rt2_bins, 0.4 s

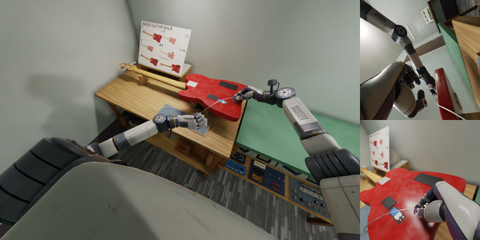R 724 -27 963, -25 73 -64, 94 33 0, 0, tips 15 42 125, 17 51 126, 6 45 63, -10 43 56, -22 42 51. L 521 95 950, 91 -41 -8, 38 89 -26, 5, tips 17 -32 106, 18 -61 108, 7 -44 74, -10 -40 66, -22 -39 59. Base. Head 26 53. Camera 115 33 1441, 54 26 -80, 44 -90 0

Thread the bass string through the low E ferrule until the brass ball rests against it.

0 133 116 137 128 128 128 236 127 111 130 125 146 130 128 128 136 128 127 133 128 127 132 128 128 128 128 128 128 240 128 128 128 128 128 128 128 128 128 128 128 128 128 128 128 128 128 128 128 128
